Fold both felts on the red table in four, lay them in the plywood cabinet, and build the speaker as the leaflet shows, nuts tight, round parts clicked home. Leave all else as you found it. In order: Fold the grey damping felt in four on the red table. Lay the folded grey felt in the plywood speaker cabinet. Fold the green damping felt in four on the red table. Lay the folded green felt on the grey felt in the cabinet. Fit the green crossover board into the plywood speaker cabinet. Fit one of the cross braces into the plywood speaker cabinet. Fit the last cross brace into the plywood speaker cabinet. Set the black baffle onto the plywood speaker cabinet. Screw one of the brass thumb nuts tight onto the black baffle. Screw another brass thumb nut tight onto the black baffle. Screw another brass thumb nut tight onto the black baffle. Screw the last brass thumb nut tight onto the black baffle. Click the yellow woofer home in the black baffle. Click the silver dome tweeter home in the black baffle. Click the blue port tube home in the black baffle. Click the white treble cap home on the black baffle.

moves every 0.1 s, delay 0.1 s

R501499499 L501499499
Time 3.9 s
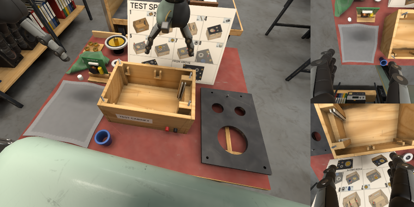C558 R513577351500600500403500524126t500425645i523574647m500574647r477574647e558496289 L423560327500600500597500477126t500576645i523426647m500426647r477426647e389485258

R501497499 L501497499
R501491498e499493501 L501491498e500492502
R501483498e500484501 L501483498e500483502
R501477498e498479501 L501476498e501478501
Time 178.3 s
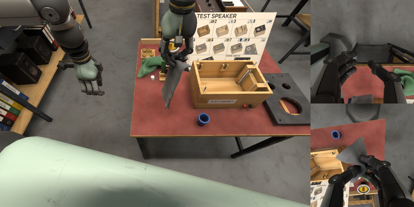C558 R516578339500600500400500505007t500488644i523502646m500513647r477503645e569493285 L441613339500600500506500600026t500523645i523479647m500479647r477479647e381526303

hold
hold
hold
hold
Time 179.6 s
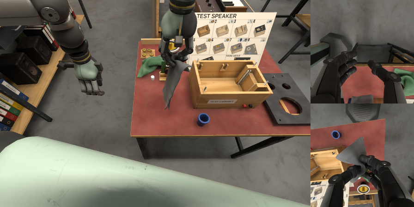C558 R516578339500600500400500505007t500488644i523502646m500513647r477503645e569493285 L441613339500600500506500600026t500523645i523479647m500479647r477479647e381526303

R506485504501499500500
R509478506
R512473508500499500500
R514473509e488489489
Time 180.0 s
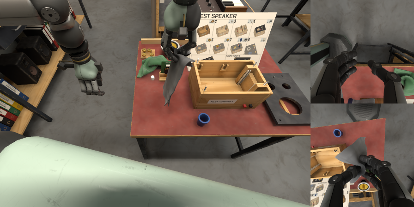C558 R518572341500600500400500504007t500488644i523502646m500513647r477503645e569490283 L441613339500600500506500600026t500523645i523479647m500479647r477479647e381526303

R515474509500499500500e486486486
R516477508500498500500e487489488
R516481508
R517487508500499499500
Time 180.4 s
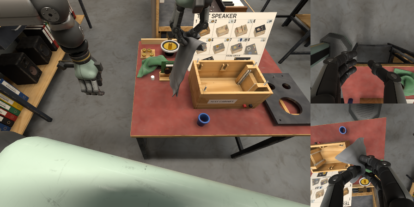C558 R524561346500600500400500502007t500488644i523502646m500513647r477503645e564485277 L441613339500600500506500600026t500523645i523479647m500479647r477479647e381526303

R518491508501499499500
R520495508
R522496507
R524496507
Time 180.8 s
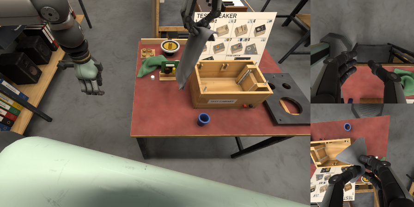C558 R532557350500600500400500500007t500488644i523502646m500513647r477503645e563484276 L441613339500600500506500600026t500523645i523479647m500479647r477479647e381526303

R525496508
R526497508500500500500
R527498507
R527498506
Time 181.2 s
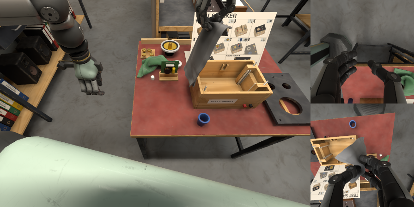C558 R542556354500600500400500500007t500488644i523502646m500513647r477503645e564484277 L441613339500600500506500600026t500523645i523479647m500479647r477479647e380526303

R527498505
R527498504
R526498503
R524499502
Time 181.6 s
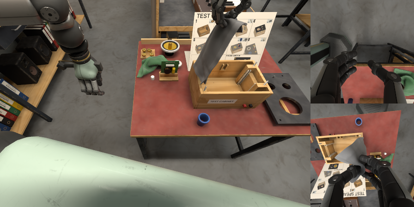C558 R554555357500600500400500501007t500488644i523502646m500513647r477503645e567485277 L441613339500600500506500600026t500523645i523479647m500479647r477479647e380526303

R523500501
R523502500
R523503500
R523505499
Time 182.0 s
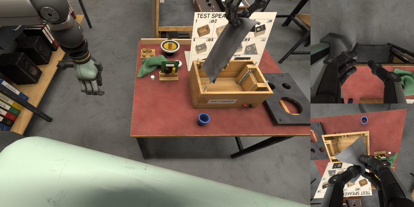C558 R564555358500600500400500500007t500488644i523502646m500513647r477503645e570485277 L441613339500600500506500600026t500523645i523479647m500479647r477479647e380526303

R523506499
R522507499
R521508499
R521509499
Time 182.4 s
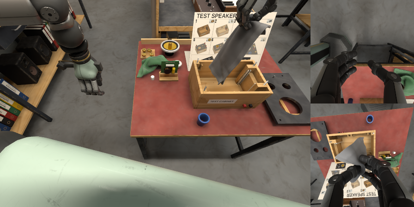C558 R574558358500600500400500500007t500488644i523502646m500513647r477503645e575487277 L441613339500600500506500600026t500523645i523479647m500479647r477479647e380526303

R521509498
R521508498
R520508498
R519509499
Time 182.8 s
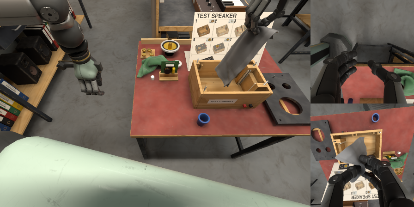C558 R582562358500600500400500500007t500488644i523502646m500513647r477503645e580489278 L441613339500600500506500600026t500523645i523479647m500479647r477479647e380526303

R519510499
R519510499
R520510498
R519510498
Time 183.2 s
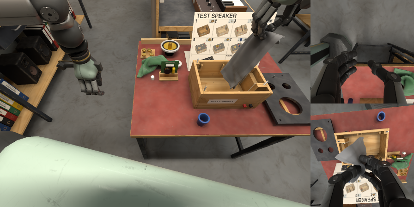C558 R591567358500600500400500501007t500488644i523502646m500513647r477503645e586492279 L441613339500600500506500600026t500523645i523479647m500479647r477479647e380526303

R518511498
R516512498
R515511499
R513511499
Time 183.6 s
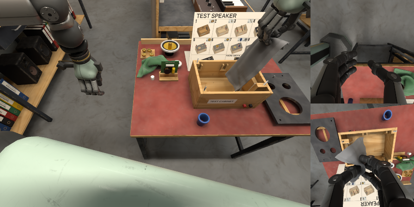C558 R598572358500600500400500500007t500488644i523502646m500513647r477503645e591495280 L441613339500600500506500600026t500523645i523479647m500479647r477479647e380526303

R512512498
R510512498
R509511498
R508511498
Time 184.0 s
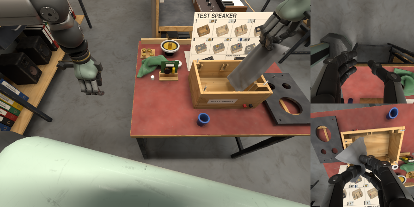C558 R603577358500600500400500500007t500488644i523502646m500513647r477503645e594498280 L441613339500600500506500600026t500523645i523479647m500479647r477479647e380526303

R508512499
R506512499e508512505
R505512499
R504510498
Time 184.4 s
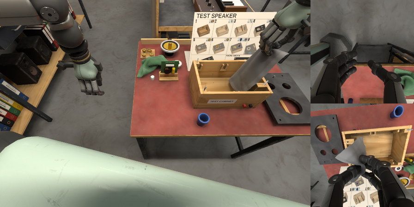C558 R606583358500600500400500500007t500488644i523502646m500513647r477503645e598502281 L441613339500600500506500600026t500523645i523479647m500479647r477479647e380526303

R503507498
hold
hold
hold
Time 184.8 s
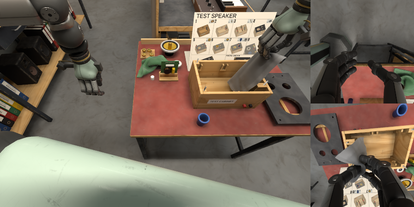C558 R608586358500600500400500500007t500488644i523502646m500513647r477503645e600504281 L441613339500600500506500600026t500523645i523479647m500479647r477479647e380526303

hold
hold
hold
hold
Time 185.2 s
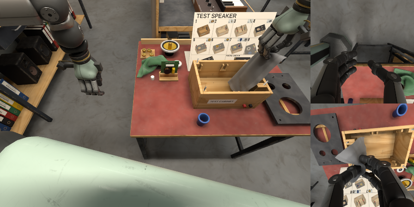C558 R608586358500600500400500500007t500488644i523502646m500513647r477503645e600504281 L441613339500600500506500600026t500523645i523479647m500479647r477479647e380526303

R500500499
R498503499
R495506498
R492509498
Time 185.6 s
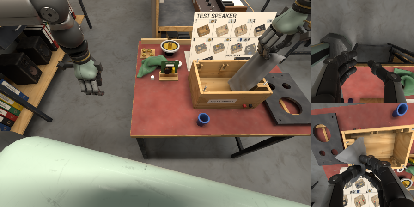C558 R607587358500600500400500500007t500488644i523502646m500513647r477503645e600504282 L441613339500600500506500600026t500523645i523479647m500479647r477479647e380526303

R489510498
R488511499e505513506
R487510499e504512506
R486510498
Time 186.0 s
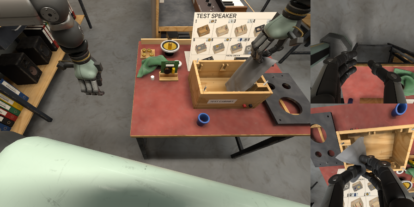C558 R603591358500600500400500500007t500488644i523502646m500513647r477503645e602507282 L441613339500600500506500600026t500523645i523479647m500479647r477479647e380526303

R485508498
R485507498
R485506498
R485507499
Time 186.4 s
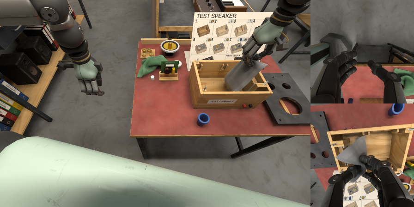C558 R596596358500600500400500500007t500488644i523502646m500513647r477503645e602509283 L441613339500600500506500600026t500523645i523479647m500479647r477479647e380526303

R485508499
R486509499
R487509498
R487510498
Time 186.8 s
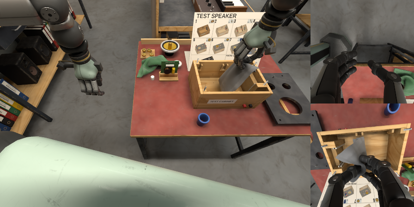C558 R590599358500600500400500500007t500488644i523502646m500513647r477503645e602510285 L441613339500600500506500600026t500523645i523479647m500479647r477479647e380526303

R488511499
R488512499
R488512498
R488512498
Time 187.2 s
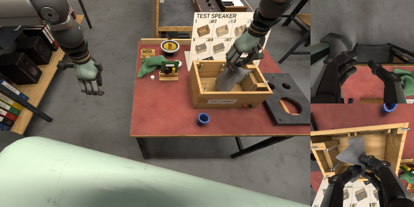C558 R584605358500600500400500500007t500488644i523502646m500513647r477503645e601513287 L441613339500600500506500600026t500523645i523479647m500479647r477479647e380526303

R489512499
R489512499
R489512499
R489512498
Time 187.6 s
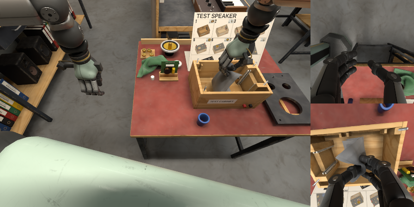C558 R579610358500600500400500500007t500488644i523502646m500513647r477503645e600516289 L441613339500600500506500600026t500523645i523479647m500479647r477479647e380526303

R489512498
R489512499e494505506
R489512499
R490512498
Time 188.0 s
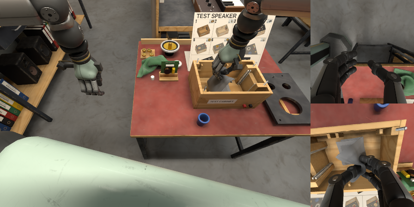C558 R574616358500600500400500500007t500488644i523502646m500513647r477503645e599518291 L441613339500600500506500600026t500523645i523479647m500479647r477479647e380526303

R490513498
R492510499
R495507499
hold
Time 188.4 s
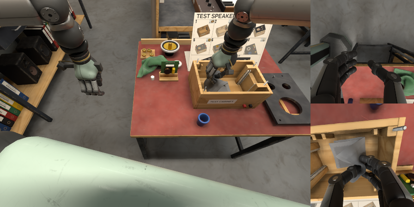C558 R570621358500600500400500500007t500488644i523502646m500513647r477503645e597521293 L441613339500600500506500600026t500523645i523479647m500479647r477479647e380526303

R500500498
hold
hold
hold
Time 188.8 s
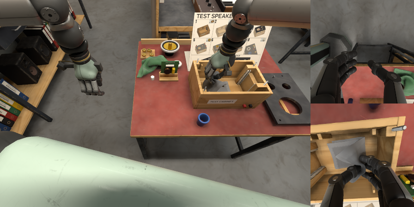C558 R569622358500600500400500500007t500488644i523502646m500513647r477503645e597522294 L441613339500600500506500600026t500523645i523479647m500479647r477479647e380526303

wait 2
R503501499
R505503499
R508506499
R510507498
R511508498e507512500
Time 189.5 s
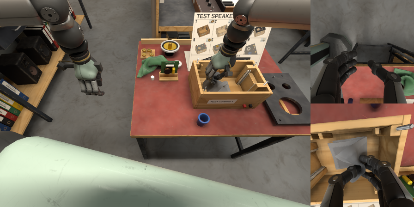C558 R571624358500600500400500500007t500488644i523502646m500513647r477503645e598523294 L441613339500600500506500600026t500523645i523479647m500479647r477479647e380526303

R511508499e507514501
R511508499
R511508499
R511508499
